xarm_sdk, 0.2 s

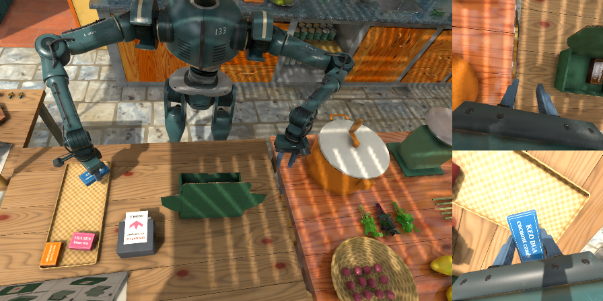R 482 -380 89, 3 -3 -100, -67 -74 0, 49. L 458 341 210, 25 0 -97, 0 -100 0, 36. Base. Camera 991 22 1023, -57 10 -81, 0 99 12
right.set_servo_cartesian([482.4, -380.2, 89.3, 180.0, -2.7, -42.4])
right.set_gripper_position(382)
left.set_servo_cartesian([458.3, 341.2, 209.9, 179.9, -14.3, 0.1])
left.set_gripper_position(279)
base.move(0.0, 0.0, 0.0)

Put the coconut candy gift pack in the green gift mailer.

right.set_servo_cartesian([490.6, -326.4, 98.2, 180.1, -2.3, -39.0])
right.set_gripper_position(313)
left.set_servo_cartesian([458.0, 341.2, 209.6, 179.8, -14.4, 0.1])
